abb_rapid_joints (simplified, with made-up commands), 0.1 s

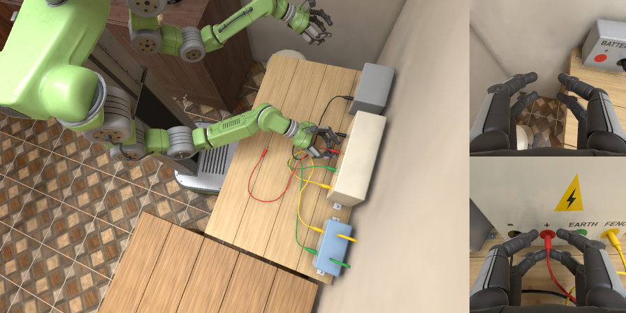R joints -21 -15 50 65 -22 -59 149, 659 -106 916, 86 -18 -48, -21 -98 0, 27, tips 18 -22 146, 18 21 146, -18 10 142, -18 -9 142. L joints 23 -28 62 76 42 -70 84, 603 331 958, 82 -1 -57, -1 -100 0, 32, tips 18 23 146, 18 -24 146, -18 -24 147, -18 24 147. Torso joints 712. Base. Camera 558 -413 1847, -23 25 -94, 97 16 -20
T_ROB_R: MoveAbsJ [-20.7,-15.5,50.4,65.3,-22.2,-58.8,149.2], v10, fine, tool0;
T_ROB_R: g_MoveTo 27.0;
T_ROB_R: Set_thumb [18.2,-21.5,146.3];
T_ROB_R: Set_index [18.4,21.5,146.5];
T_ROB_R: Set_middle [-18.4,9.5,142.2];
T_ROB_R: Set_ring [-18.4,-8.8,142.2];
T_ROB_L: MoveAbsJ [23.0,-28.3,62.4,76.1,41.5,-69.9,83.8], v10, fine, tool0;
T_ROB_L: g_MoveTo 31.5;
T_ROB_L: Set_thumb [18.1,23.4,146.3];
T_ROB_L: Set_index [18.4,-24.1,146.1];
T_ROB_L: Set_middle [-18.4,-24.0,146.6];
T_ROB_L: Set_ring [-18.4,23.9,146.8];
Set_torso [712.1];
Set_base [0.0,0.0,0.0];

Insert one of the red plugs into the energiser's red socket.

T_ROB_R: MoveAbsJ [-19.9,-13.7,49.9,64.0,-22.0,-58.2,148.5], v80, fine, tool0;
T_ROB_R: g_MoveTo 27.1;
T_ROB_R: Set_thumb [18.2,-21.7,146.4];
T_ROB_R: Set_index [18.4,21.3,146.5];
T_ROB_R: Set_middle [-18.4,-6.9,133.3];
T_ROB_R: Set_ring [-18.4,7.7,133.3];
T_ROB_L: MoveAbsJ [22.8,-27.9,62.3,75.7,41.3,-69.8,83.9], v20, fine, tool0;
T_ROB_L: Set_thumb [18.1,23.0,146.2];
T_ROB_L: Set_index [18.4,-24.2,146.1];
T_ROB_L: Set_middle [-18.4,-23.6,146.3];
T_ROB_L: Set_ring [-18.4,23.8,146.9];
